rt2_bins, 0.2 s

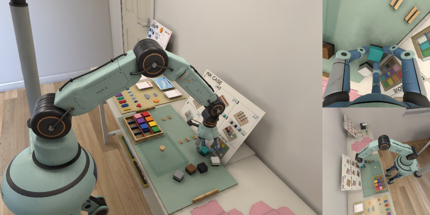R 567 -109 39, 0 0 -100, 100 6 0, 40, tips 0 -28 147, 24 14 147, -25 14 147. Base. Camera 12 -705 836, 38 71 -59, 90 -44 4

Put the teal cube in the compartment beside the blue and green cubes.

0 128 128 128 128 128 128 209 128 132 127 128 128 127 132 126 127 128 128 128
